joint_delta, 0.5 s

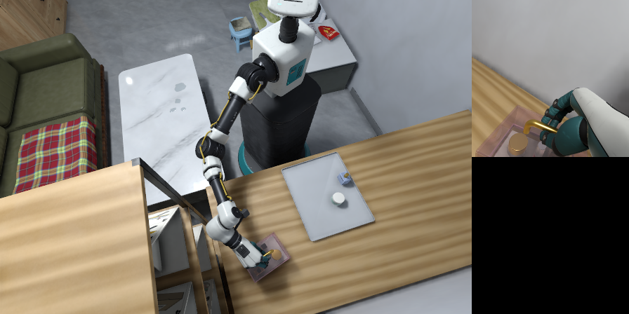R joints 24 60 75 91 -50 -16, 559 -538 148, 33 36 -87, 94 -5 34, 7, tips 16 36 124, 24 58 125, 6 57 125, -10 43 56, -22 42 51. Torso joints 289. Base. Camera 599 -577 1141, -40 17 -90, 58 81 -10

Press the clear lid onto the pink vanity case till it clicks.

R509494485503491482493t501510497i499494498m500496498r500500500l500500500 B500500500
